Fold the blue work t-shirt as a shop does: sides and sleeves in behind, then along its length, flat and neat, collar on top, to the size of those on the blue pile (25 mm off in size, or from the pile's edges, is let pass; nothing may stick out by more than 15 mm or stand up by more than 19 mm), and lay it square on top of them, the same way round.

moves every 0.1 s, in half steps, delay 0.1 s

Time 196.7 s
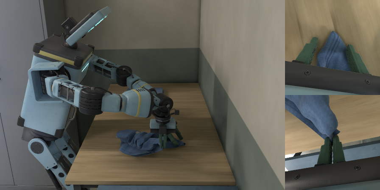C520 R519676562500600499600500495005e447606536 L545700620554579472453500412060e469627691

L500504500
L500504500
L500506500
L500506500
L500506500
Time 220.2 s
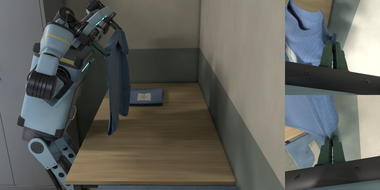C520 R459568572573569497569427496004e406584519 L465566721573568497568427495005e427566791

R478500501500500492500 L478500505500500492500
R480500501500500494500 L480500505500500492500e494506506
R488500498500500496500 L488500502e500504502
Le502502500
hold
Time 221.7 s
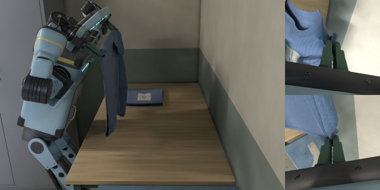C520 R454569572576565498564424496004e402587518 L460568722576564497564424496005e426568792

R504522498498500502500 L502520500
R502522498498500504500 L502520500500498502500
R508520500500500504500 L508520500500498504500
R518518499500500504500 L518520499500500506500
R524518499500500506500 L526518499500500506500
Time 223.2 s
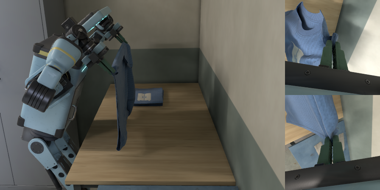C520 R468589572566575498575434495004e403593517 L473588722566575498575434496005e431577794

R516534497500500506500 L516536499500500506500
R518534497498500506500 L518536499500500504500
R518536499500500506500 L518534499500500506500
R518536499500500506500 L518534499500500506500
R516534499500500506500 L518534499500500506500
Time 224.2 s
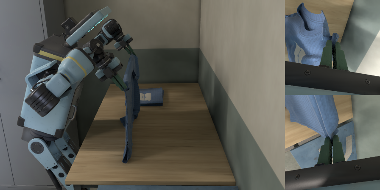C520 R480607571557582498582443495004e406597517 L485606721558582498581442495005e436585794

R536522499498500504500 L536522499500500504500e512506496
R534524499498502504500 L534524501e512508494
R532528499 L532530501500500502500e512512496
R530530497500500502500 L530530499498500502500e508510498
R530530497 L530530499e510510496
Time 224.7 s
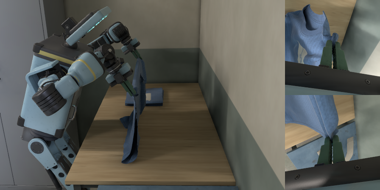C520 R489614571554584497584446495004e412597518 L495613721555584498584445495005e440587792

R530532497500500502500 L530532499500500502500
R530530499 L530532499
R530530499 L530530499
R530530499500500502500 L530530501500500502500
R530532497 L530532501
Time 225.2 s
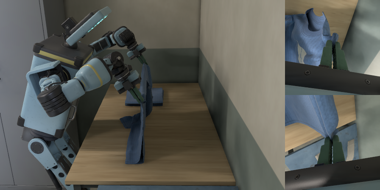C520 R498623571553585498585447495004e416599519 L503621720553585498584447495005e443590791

R530532497e514498506 L530532499
R530530497 L530530499
R530528497500500502500 L530530499500500502500
R530532499 L528534501
R532532499 L530532499
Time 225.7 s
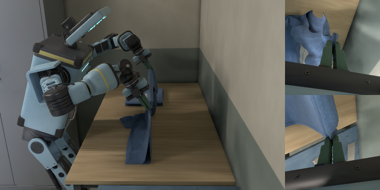C520 R506631570552586498585448495004e421599520 L511630720552585498585448495005e447594789

R530532499 L530530499500498502500
R528530497500502502500 L530530499
R530530497 L530532501500500502500
R532530497 L530532501
R522524499 L522524501
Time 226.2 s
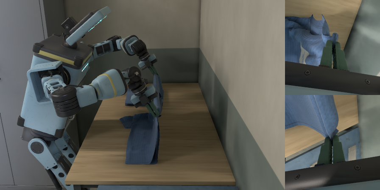C520 R514640570550586498586450495004e426601522 L520638720551586498586449496005e451597786

R508510500
L500500500
hold
R500500498 L500500500
hold
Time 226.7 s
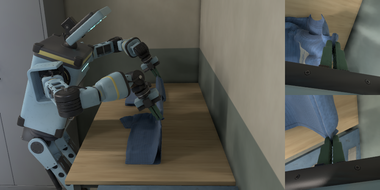C520 R517643570551586498586449495004e428602523 L522641720551586498586449496005e452599786

hold
hold
hold
hold
hold
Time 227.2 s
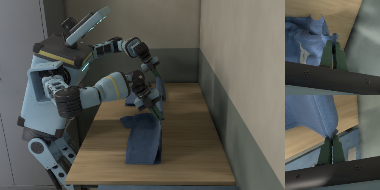C520 R517643570551586498586449495004e428602523 L523641720551586498586449496005e452599785

hold
hold
hold
hold
hold
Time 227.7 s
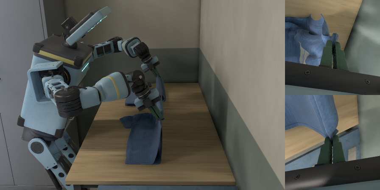C520 R517643570551586498586449495004e428602523 L523641720551586498586449496005e452599785

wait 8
R502502500 L502502500
R514514500 L514514500
R528526499 L526528499
R534534497 L534534501500500500500e514508488
R534532497 L534532501
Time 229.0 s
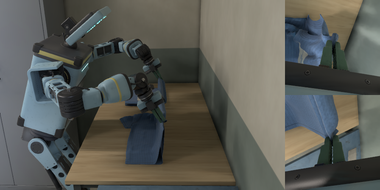C520 R521647570550586498586450495004e430603524 L526645719551586498586449495005e454600784

R532532497500500498500 L532532499500500498500
R532532497 L532534499
R534532497500500498500 L532534501500500498500
R534532497 L532534501
R532534499500500498500e520506513 L532532501
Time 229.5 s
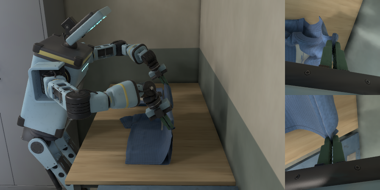C520 R530656569551586498586449495004e436606527 L535655719552586498585448495005e457604780

R532532497 L534532499500500498500
R534530497 L532532499
R534532497498500498500 L532534499
R534532499 L532534501
R534532497 L532534501500500498500
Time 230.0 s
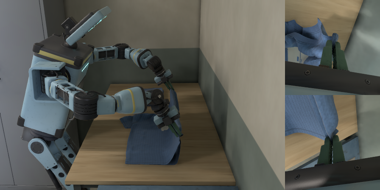C520 R539665569552585498585447496004e442609532 L545663719552585498585448495005e461608776

R532532497500500498500 L532532499
R532532497 L534534499e517510475
R534534497 L534534501
R534532497500500498500 L532532501500500498500
R534530497 L532532501
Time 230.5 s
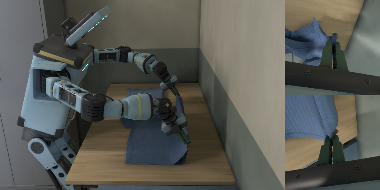C520 R548674569553585498585447496004e448614537 L554673718553585498584447495005e466612770

R532532497 L530534499
R522534499500500498500 L522536499500500498500
R512538500 L512538500
R508538500500500496500e508512512 L506538500500500498500
R506538500 L506536500
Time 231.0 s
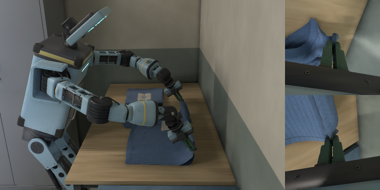C520 R554684569554584499584446496004e453619543 L560682718555584497584445495005e468618764

R506536500 L506538500500500498500
R508538500498500498500 L506540498500500496500
R508538500 L506538500
R506536500500502498500 L506536502
R504522500 L504522500
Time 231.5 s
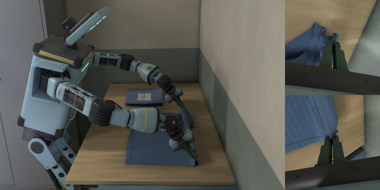C520 R556694569556583498583444496004e455623547 L562693718557582497582443495005e469624761

R502506500500500498500
hold
hold
hold
hold
R500498498500500500510 L500500500502500500510
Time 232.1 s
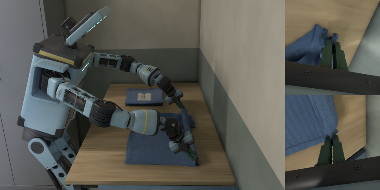C520 R557696569557582498582443496004e455625548 L562694718557582497582443495005e469625759

R500498498500500500516 L500500502502500498515
L500498500
R500498500500500500510 L498498500500500500525
hold
R500496500500502500510 L500498500500498500526
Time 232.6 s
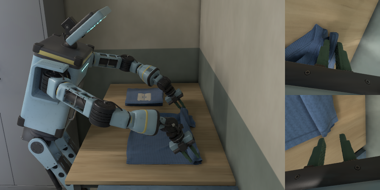C520 R557696568557582498582443496030e455625547 L562694718557582498582443495021e469625760

L500498500
R500494500 L498496500
R496484498500500502500 L496484504500500502500
R494472496500500504500 L494472508500500504500
R492466496500500506500 L494466508500500506500
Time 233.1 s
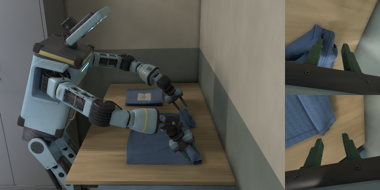C520 R556693568556583498582444495040e455624547 L561692719557582499582443495040e469624760

R490468494500500508503 L494466508500500506503e500474510
R492468494500500506500 L494466508500500506500e500472510
R492468496500498506500 L492466508500500506500
R492468496500500506500 L492468506500500506500
R490468496500500506500 L492468508500500506500
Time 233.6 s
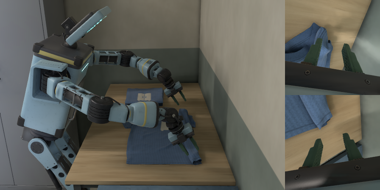C520 R554684567551586498586449495043e454619544 L559683721552585499585448495043e468618763

R476482501500500510500 L478480507500500510500
R460496505500500512500 L464492505500500512500
R452504510500500514500e487488482 L458500505500500514500
R450506508500500514500e487488484 L458502507500500514500
R452504510500500514500 L458500505500500514500
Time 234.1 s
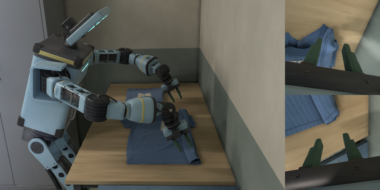C520 R545681568543590498590457495043e451616540 L551679723543590499590457495043e467615768

R452502508500500514500 L458498505500500514500
R452506510501500516500 L456502505500500514500
R452504508501500516500 L456500505500500514500
R452502510500500514500 L458498505500500514500
R452504510500500514500 L456500505500500514500
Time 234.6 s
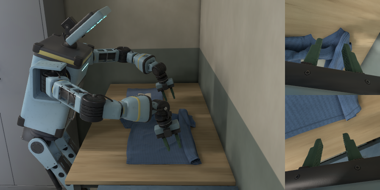C520 R532682570530595498595470495043e447614537 L539679724531595500595469495043e464613772

R452502508502500514500 L458500507500500514500e490490514
R452502508502500514500 L456500505501500516500e490488514
R452502508500500514500 L456498505501500516500
R450504510501500516500e492492492 L456500505500500514500
R452502510501500516500e492490492 L458500507500500514500
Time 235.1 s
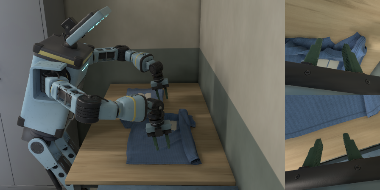C520 R519683572518598499598482494043e444614533 L528679726518598500598482495043e461611776

R452502510500500514500 L456500507500500514500
R452504508500500514500 L456500505500500514500
R452502508500500514500 L458498505500500514500
R452502508500500514500 L458500505500500514500
R454502509500500514500 L460500505500500514500
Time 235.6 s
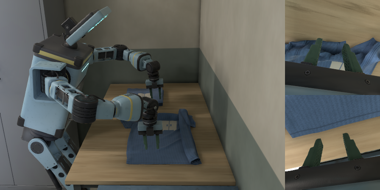C520 R506683574505600499600495494043e441612531 L516679728505600501600495495043e458611780

R472502505 L474500503
R490502500500500504500
R500500500 L500500500
hold
L500500500
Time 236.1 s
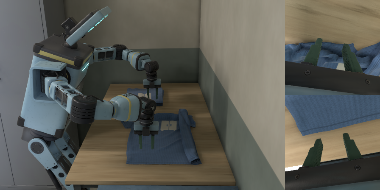C520 R501683575499600499600501494043e439613530 L512679728501600501600499495043e457611781

hold
R500502500 L502508494500502502500
R502506500 L507524484498504502500
R502512502 L511536478498506500500e517510479
R502518502 L511536476500506500500
R504526502 L511536474500506500500
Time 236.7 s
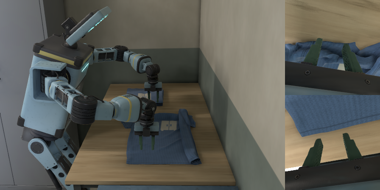C520 R501685575499600500600500494043e440613530 L513684725500600500600500491043e459613779

R504532502 L509538474500506500500
R504534502 L511536476500506500500
R506536502502498498500 L511536476498506500500
R506538504e508510508 L507534480
R504536504500500500500 L504526488500502500500
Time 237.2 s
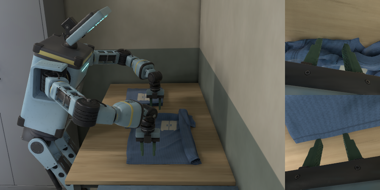C520 R502694576500600500600500495043e441617532 L516694718499600500599501486043e464618772

R504530504 L502520492
R504528502 L500518494
R504522502 L498518492
R502514500 L500520492
R500506500 L500514494
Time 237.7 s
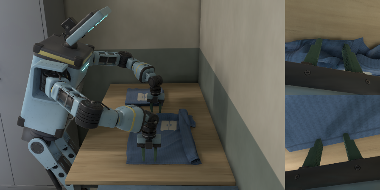C520 R503702577500600500600500495043e444620534 L516700716499600500599501485043e465621769

R500502500 L500506498
hold
hold
R500502500 L500502500
R500504500 L500504500
R500506500 L500506500
